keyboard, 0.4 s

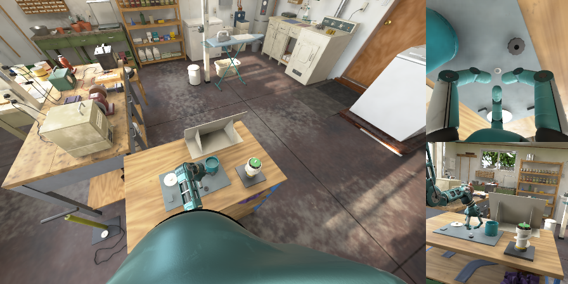R -89 822 359, 0 100 0, -63 0 -78, 21, tips 0 -20 136, 16 9 136, -16 9 136. Base. Camera 1713, 0 78 63, 100 0 0

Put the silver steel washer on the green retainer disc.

> f17 s1
